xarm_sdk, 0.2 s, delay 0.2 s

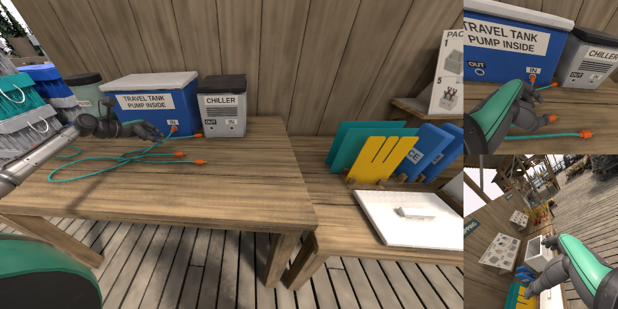R 330 -397 529, 92 -1 -39, -5 -100 -7, 96, tips 15 -12 123, 21 106 124, 4 106 125, -13 107 122, -28 104 102. L 550 500 107, 32 -65 -69, -89 -46 2, 15, tips 15 -26 124, 15 -68 125, 6 -44 74, -10 -41 65, -22 -40 59. Base. Head 20 30. Camera 156 31 424, 72 30 -62, 34 -94 -6
right.set_servo_cartesian([329.6, -396.8, 528.6, -169.5, -66.5, -12.3])
right.set_gripper_position(850)
right.move_thumb(14.9, -12.0, 123.1)
right.move_index(21.1, 105.6, 124.2)
right.move_middle(3.9, 106.3, 125.3)
right.move_ring(-12.5, 106.7, 121.6)
right.move_little(-28.1, 104.4, 102.2)
left.set_servo_cartesian([549.7, 500.4, 107.3, 178.7, -46.3, -61.7])
left.set_gripper_position(136)
left.move_thumb(14.7, -25.6, 124.0)
left.move_index(15.2, -68.4, 125.4)
left.move_middle(6.2, -43.6, 74.3)
left.move_ring(-9.7, -40.7, 65.5)
left.move_little(-21.6, -39.6, 59.0)
base.move(0.0, 0.0, 0.0)
head.move(20.1, 29.7)

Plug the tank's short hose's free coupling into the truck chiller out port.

left.set_servo_cartesian([551.7, 498.3, 65.8, 179.4, -46.3, -62.8])
left.set_gripper_position(135)
left.move_thumb(14.7, -25.7, 124.0)
left.move_index(15.0, -68.6, 125.5)
left.move_middle(5.7, -43.9, 73.7)
left.move_ring(-9.7, -40.7, 65.6)
left.move_little(-21.5, -39.6, 58.7)
